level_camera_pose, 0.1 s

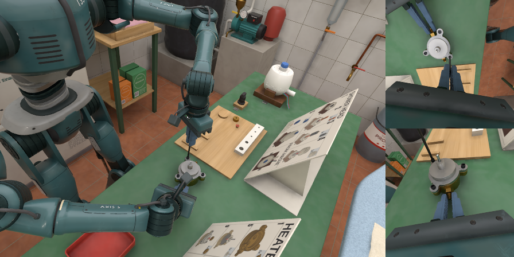R 44 634 398, 27 60 75, 94 0 -34, 11. L 57 524 504, 1 100 0, -56 0 83, 4. Base. Camera 652, 8 68 73, 99 -12 0
R511658349527560575594500466011 L514631376501600500444500583004 B500500500

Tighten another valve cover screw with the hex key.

R511658349527560575594500466000 L514631376502600500493500600000
